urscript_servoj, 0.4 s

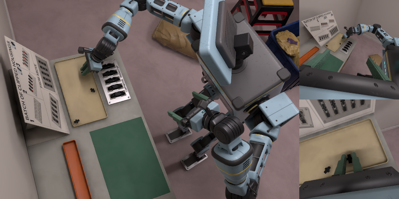R joints 107 67 -91 103 -122 63 58, 584 -418 52, 50 -12 -86, -24 -97 0, 18. L joints 115 35 -33 110 -71 85 6, 414 79 458, 15 -83 -54, -98 -19 2, 110. Torso joints 412. Base. Camera 891 389 1515, -32 -32 -89, -86 49 13
servoj([1.8643, 1.1743, -1.5850, 1.7971, -2.1304, 1.0973, 1.0208]) # right
rq_move(213) # right
servoj([2.0015, 0.6051, -0.5781, 1.9151, -1.2359, 1.4853, 0.1018]) # left
rq_move(0) # left
set_torso([0.412])
set_base([0.000, 0.000, 0.0000])

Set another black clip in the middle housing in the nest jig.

servoj([1.8909, 1.2035, -1.5592, 1.8838, -2.1160, 1.1634, 1.0395]) # right
rq_move(227) # right
